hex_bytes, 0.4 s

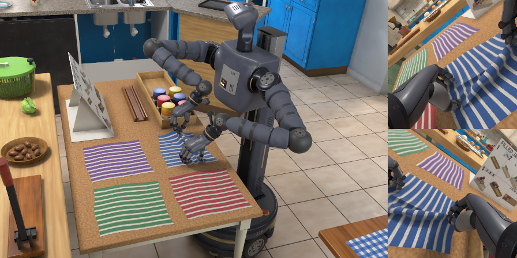R -9 986 1601, -1 99 -11, -97 -4 -26, 0, tips 16 45 122, 21 58 125, 4 57 124, -12 52 121, -28 55 109. L 45 1019 1430, -5 99 9, 96 3 26, 49, tips 15 -11 124, 21 -76 125, 4 -75 125, -13 -71 122, -27 -73 109. Base. Camera 1035, 3 52 85, 100 -5 0

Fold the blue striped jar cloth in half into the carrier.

800800800800800800FFF800800800800800800800800800800800800800800800800800800800800800B9D8057597E87FF8667FA80083C7F380181E7FF7FE811800800800800
